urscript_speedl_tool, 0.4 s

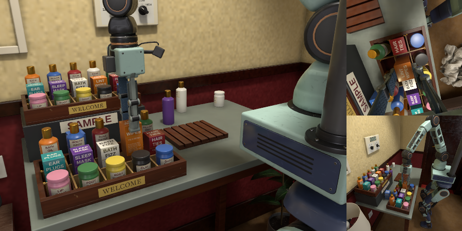R -114 252 688, 0 100 0, 47 0 -88, 42. Base. Camera 1192, -1 33 94, 100 2 0

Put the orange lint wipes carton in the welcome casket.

speedl(in_tool([0.000, 0.000, 0.020, 0.00, 0.00, 0.00]), a=5)
rq_move(182)
set_base([0.000, 0.000, 0.000])
